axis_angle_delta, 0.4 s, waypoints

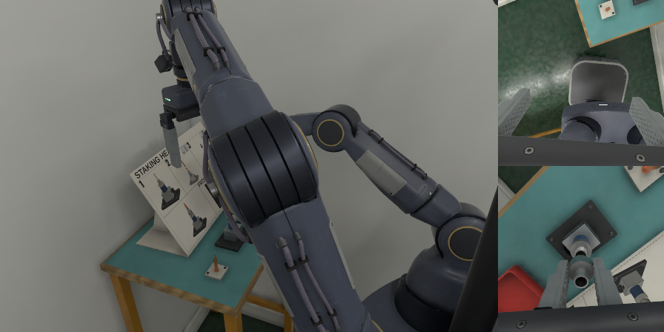R 628 -33 139, 0 -1 -100, 18 98 -1, 25. L 410 177 464, 0 0 -100, 0 -100 0, 110. Base. Camera -82 493 736, 67 -57 -47, -67 -74 -5

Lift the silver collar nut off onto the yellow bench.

right position: -0.4 -0.2 4.0; rotation: 0.00 -0.02 -1.00 25.2; gripper: 1.9
base: 0.0 0.0 0.0
